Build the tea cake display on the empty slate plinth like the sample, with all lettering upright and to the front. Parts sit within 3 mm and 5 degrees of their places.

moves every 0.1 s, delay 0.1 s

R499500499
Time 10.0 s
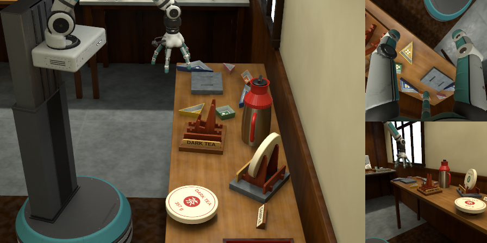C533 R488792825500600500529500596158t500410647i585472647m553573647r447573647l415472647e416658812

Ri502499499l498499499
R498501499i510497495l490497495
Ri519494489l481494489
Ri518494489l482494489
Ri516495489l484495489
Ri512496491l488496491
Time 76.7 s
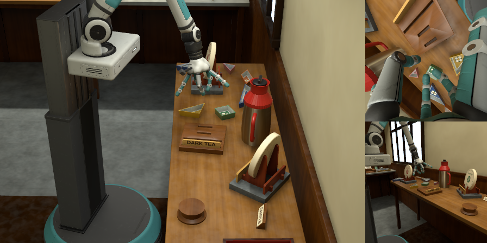C533 R522809782520596479517518597031t500472646i613463629m513517646r488517647l387463629e462661789

R496517461506500508500t500506497i498500501m495494497r504494497l503501503
R496518461507500508500t500502500i500499500m500500501r500500501l500501500
R495519461508500507500t500503501i501500499m501501501r499501501l499500500
R496519461508500506500t500502501
R497520459510500505500t500504498i499501501m498497498r502497498l500500501
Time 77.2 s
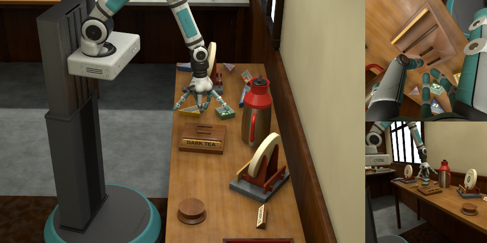C533 R520819761505600492516507599025t500478647i613463629m511516647r489516647l388464630e470669772

R497521458512500503500t500502500i500499500m500501500r500501500l499500500
R498520460511499501500i500499500r499501500
R499518465510499500500
R499514473508499499500i500501500
R499509482506499498500
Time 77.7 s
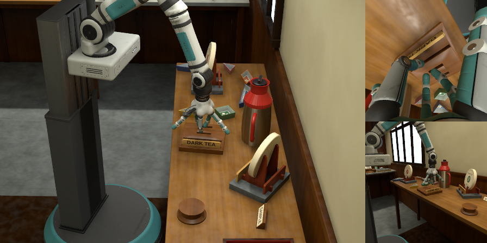C533 R520830740501599513515487598024t500480647i613463629m511516646r488516646l387464629e474680753

R499505490
R498502497501500500500i503499497
hold
hold
Ri502499498
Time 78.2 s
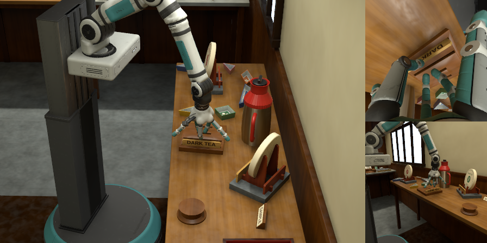C533 R519831737502598517515483597025t500480647i612464630m511516646r488517647l387464629e474682750

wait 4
R499501500
hold
hold
R499502500
R499505500
R499509500
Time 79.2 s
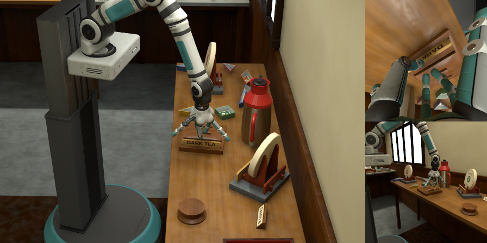C533 R519832737502599517515483597025t500480647i613463629m511516646r488517647l387464629e474682750

R499515501499500500500
R499520501
R499520500
R499518500
R499513500
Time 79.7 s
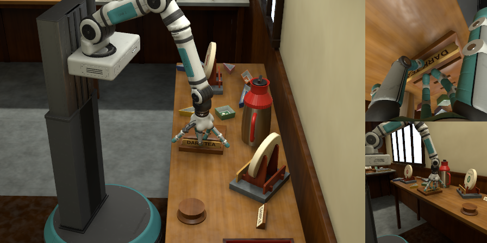C533 R519842737502599516514484598025t500480647i613463629m511516646r488517647l387464629e478690748

R499507500
R498503500
hold
R499501500
Rt500501500m500499500r501499500
Rt500505500m498496500r503496500
hold
